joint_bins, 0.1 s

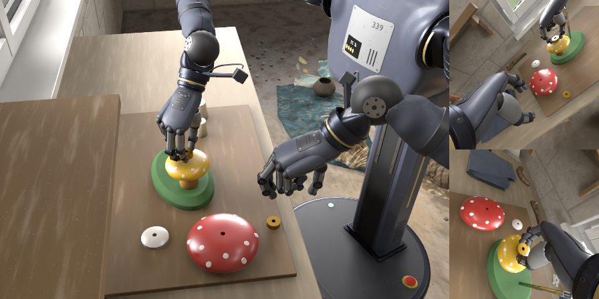R joints 104 33 -113 107 66 -47 57, 549 -50 140, 0 0 -100, 86 51 0, 23, tips 14 28 124, 24 66 125, 6 66 125, -10 43 56, -22 42 51. L joints 66 66 -52 126 75 -75 26, 470 220 215, 0 0 -100, -86 50 0, 54, tips 15 -12 124, 23 -81 125, 6 -81 126, -10 -40 66, -21 -39 59. Torso joints 622. Base. Camera 859 674 793, -38 -67 -64, -87 50 -1

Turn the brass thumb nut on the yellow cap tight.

126 120 131 129 121 102 167 21 129 129 129 128 128 128 128 128 128 128 128 128 128 128 128 128 128 128 128 128 127 128 145 128 128 128 128 128 128 128 128 128 128 128 128 128 128 128 128 128 128 128
